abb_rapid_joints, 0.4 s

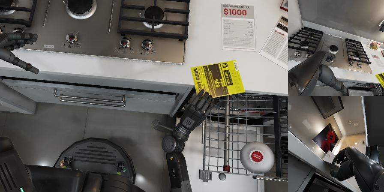R joints -30 47 12 119 -85 -53 123, 412 -499 917, 86 -47 -19, 17 -9 98, 28, tips 15 25 124, 21 68 125, 4 68 126, -13 69 122, -27 71 110. L joints 106 41 -52 124 80 -90 122, 416 46 1177, 13 -75 -64, -94 -30 16, 96, tips 15 12 123, 21 -106 124, 4 -106 125, -13 -107 122, -28 -104 102. Torso joints 219. Camera 149 -297 1836, 25 2 -97, 10 -100 1
T_ROB_R: MoveAbsJ [-30.3,47.4,12.3,119.4,-85.3,-53.3,123.2], vmax, fine, tool0;
T_ROB_R: g_MoveTo 27.9;
T_ROB_R: Set_thumb [15.4,25.2,124.5];
T_ROB_R: Set_index [20.9,67.9,125.4];
T_ROB_R: Set_middle [3.6,68.2,125.6];
T_ROB_R: Set_ring [-12.5,68.5,121.8];
T_ROB_R: Set_little [-27.5,71.3,109.5];
T_ROB_L: MoveAbsJ [105.7,41.4,-52.2,124.4,79.6,-89.7,121.6], vmax, fine, tool0;
T_ROB_L: g_MoveTo 96.0;
T_ROB_L: Set_thumb [15.0,12.0,123.1];
T_ROB_L: Set_index [21.1,-105.6,124.2];
T_ROB_L: Set_middle [4.0,-106.2,125.3];
T_ROB_L: Set_ring [-12.6,-106.9,121.5];
T_ROB_L: Set_little [-28.2,-104.3,102.2];
Set_torso [219.3];

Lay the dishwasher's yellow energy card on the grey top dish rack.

T_ROB_R: MoveAbsJ [-30.4,47.0,12.7,119.5,-85.7,-52.8,123.4], vmax, fine, tool0;
T_ROB_R: g_MoveTo 20.0;
T_ROB_R: Set_thumb [15.4,31.2,124.5];
T_ROB_R: Set_index [20.9,62.9,125.4];
T_ROB_R: Set_middle [3.6,62.2,125.6];
T_ROB_R: Set_ring [-12.5,63.5,121.8];
T_ROB_R: Set_little [-27.5,66.3,109.5];
T_ROB_L: MoveAbsJ [105.9,41.3,-52.2,124.3,79.7,-89.8,121.6], vmax, fine, tool0;
